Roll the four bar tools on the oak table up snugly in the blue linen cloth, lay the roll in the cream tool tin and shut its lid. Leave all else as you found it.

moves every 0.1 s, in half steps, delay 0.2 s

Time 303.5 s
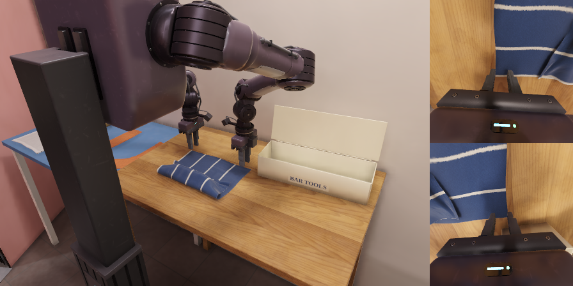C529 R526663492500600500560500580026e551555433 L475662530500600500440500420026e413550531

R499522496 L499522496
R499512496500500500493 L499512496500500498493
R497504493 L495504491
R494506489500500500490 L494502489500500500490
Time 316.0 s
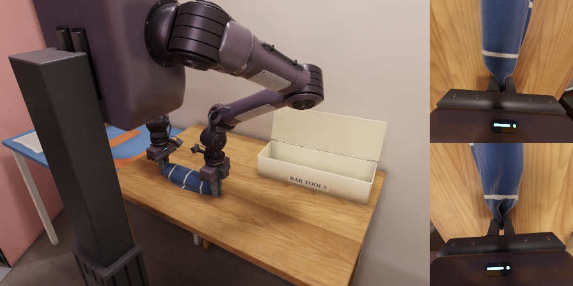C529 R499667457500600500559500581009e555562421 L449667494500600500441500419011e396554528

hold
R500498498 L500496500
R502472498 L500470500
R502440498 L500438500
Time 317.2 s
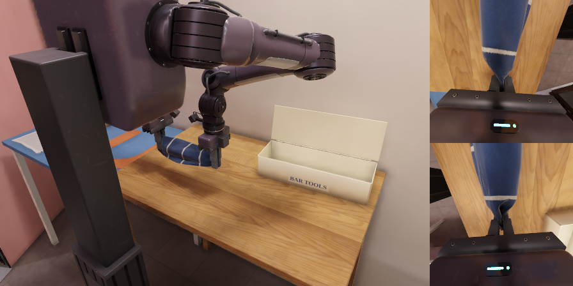C529 R500637458500600500559500581007e561543426 L449637495500600500441500419007e390541531

L501498496
hold
hold
hold
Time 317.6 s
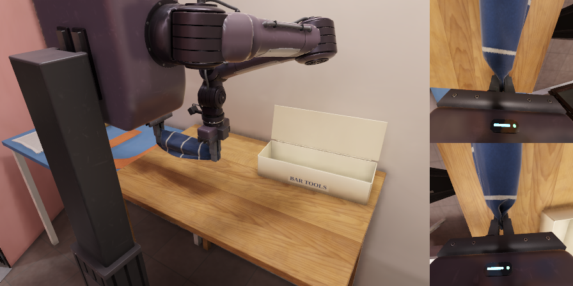C529 R500632458500600500559500581007e561537428 L449632495500600500441500419007e390539532

hold
R499500496 L501500496
hold
hold
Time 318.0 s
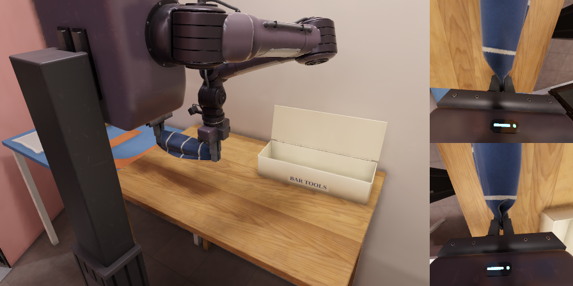C529 R500633458500600500559500581007e561537428 L449632495500600500441500419007e390539532

hold
hold
hold
hold
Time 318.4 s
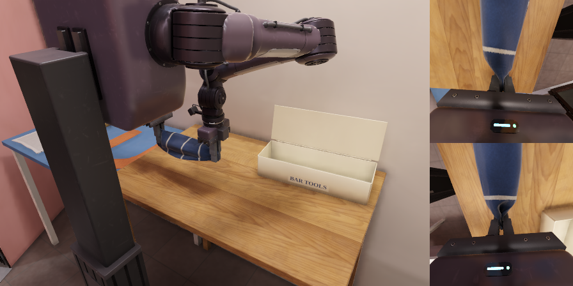C529 R500633458500600500559500581007e561537428 L449632495500600500441500419007e390540532

hold
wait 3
B501499500
hold
L500498498 B501498500
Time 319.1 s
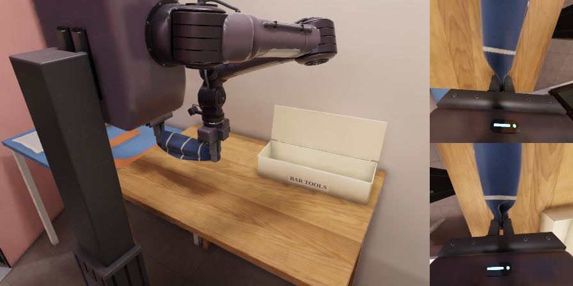C529 R500633458500600500559500581007e561537428 L449632495500600500441500419007e390540532

B501497500
hold
B501498500
B501497500
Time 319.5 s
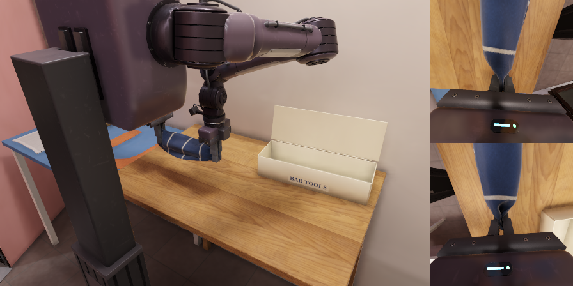C529 R501633458500600500559500581007e562537428 L450632495500600500441500419007e391540531

B501496500
B501496500
B502496500
B502496500
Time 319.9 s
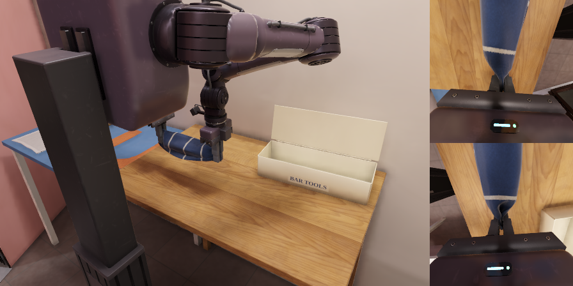C529 R502633457500600500559500581007e564537427 L451632494500600500441500419007e393540531

B502496500
B502496500
B502496500
B502495500
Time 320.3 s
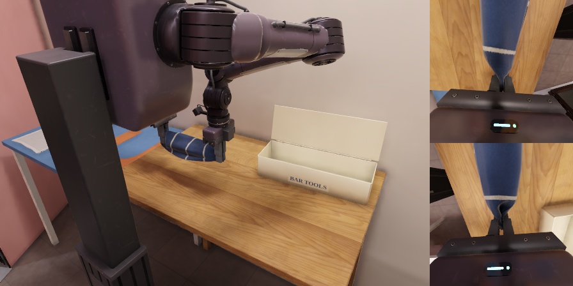C529 R504633457500600500559500581007e566537427 L453632494500600500441500419007e395540530

B502495500
B502495500
B502495500
B502495500
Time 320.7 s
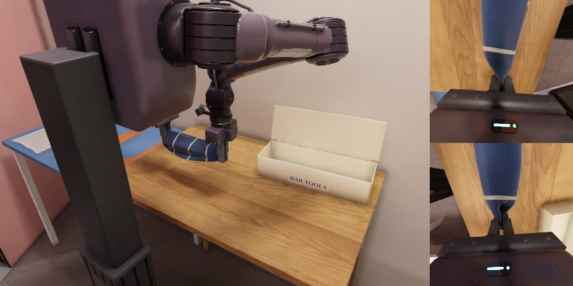C529 R506633456500600500559500581007e568537426 L456632493500600500441500419007e397540530

B502495500
B502495500
B502495500
B502496500
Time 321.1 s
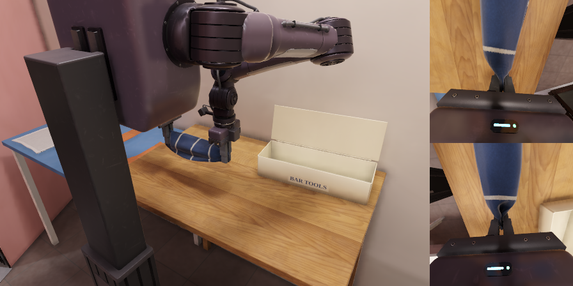C529 R509633455500600500559500581007e570537425 L458632492500600500441500419007e399540529

B502496500
B502496500
B502495500
B502496500
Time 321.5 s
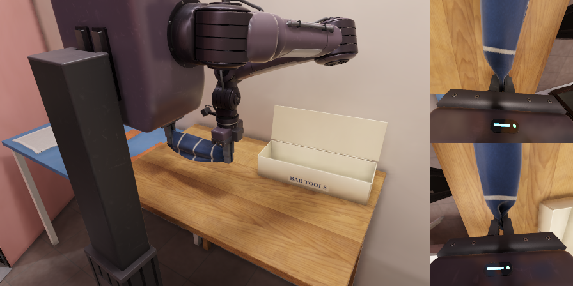C529 R511633455500600500559500581007e572537425 L460632492500600500441500419007e401540528

B502496500
B502496500
B501496500
B501497500
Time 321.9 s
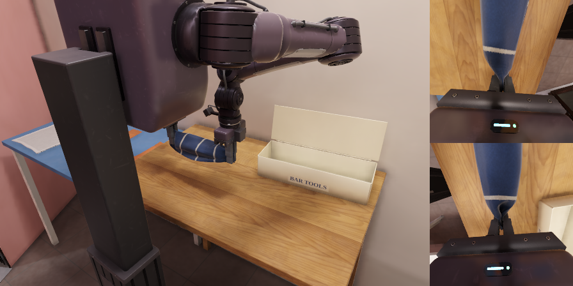C529 R513633454500600500559500581007e574537424 L462632491500600500441500419007e403540528

B501498500
B501498500
B501498500
B501498500
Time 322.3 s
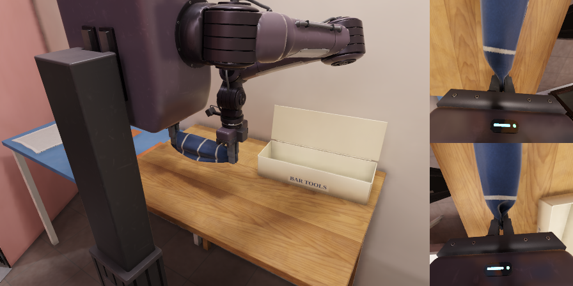C529 R514633454500600500559500581007e576537424 L463632491500600500441500419007e404540528

B501498500
hold
hold
hold
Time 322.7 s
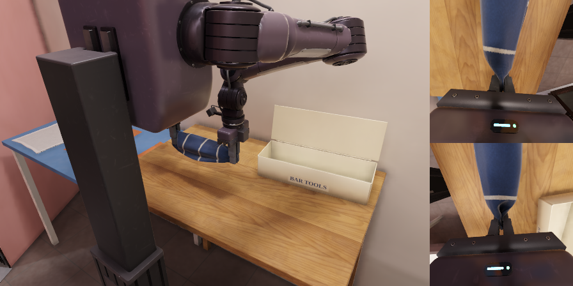C529 R515633454500600500559500581007e576537424 L464632491500600500441500419007e405540527

hold
B500499500
hold
B501499500
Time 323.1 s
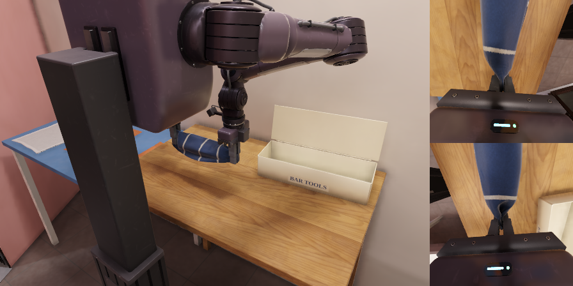C529 R515633454500600500559500581007e576537424 L464632491500600500441500419007e405540527

B501499500
B501498500
B501497500
hold
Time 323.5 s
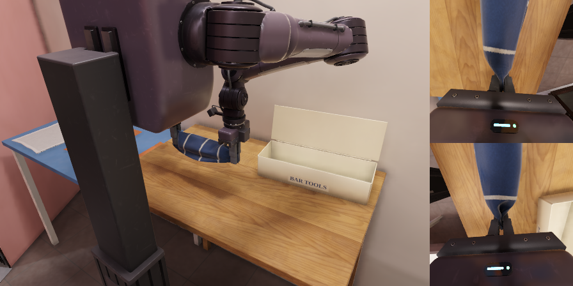C529 R516633453500600500559500581007e577537424 L465632491500600500441500419007e406540527

B501497500
B501497500
B502497500
B502497500
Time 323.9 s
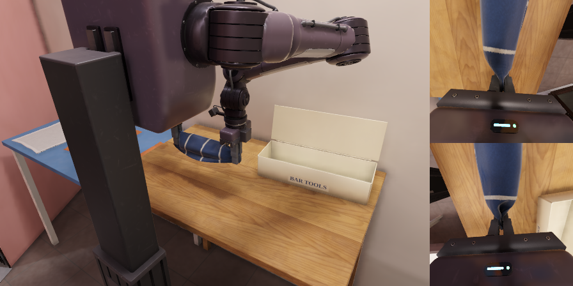C529 R517633453500600500559500581007e578537423 L466632490500600500441500419007e407540527

B502496500
B501496500
B501496500
B502495500
